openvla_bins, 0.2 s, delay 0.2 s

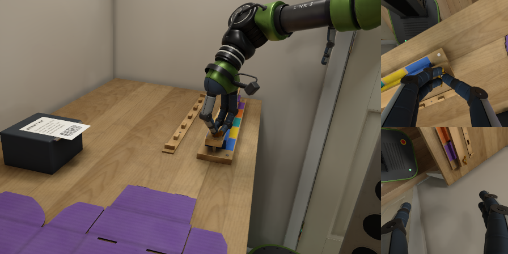R 367 -256 1075, -41 71 57, -70 -65 31, 126, tips 0 -75 146, 12 74 147, -12 74 147. L 57 4 765, -10 92 38, -69 21 -69, 0, tips 0 4 142, 12 -11 146, -12 -11 146. Base. Camera 373, 9 -92 -39

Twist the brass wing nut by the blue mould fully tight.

128 128 128 128 128 128 255 128 128 128 128 128 128 128 128 128 127 128 129 124 166 144 0 128 128 128 128 128 128 128 128 128 128 128 128
